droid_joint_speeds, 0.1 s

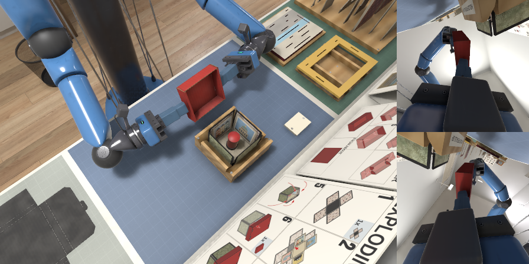R joints 12 4 69 94 -95 40, 461 -73 123, 16 98 10, -82 19 -55, 0. L joints 12 5 68 94 -96 40, 462 71 123, 13 -99 9, 82 16 55, 0. Torso joints 725. Base. Camera 759 -274 694, -34 29 -89, 67 75 -1

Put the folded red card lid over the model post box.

[-0.05, -0.30, 0.50, 0.13, 0.67, 1.02, 1.00, -0.04, -0.26, 0.40, 0.21, 0.60, 1.02, 1.00, 0.000, 0.000, 0.000, 0.00]
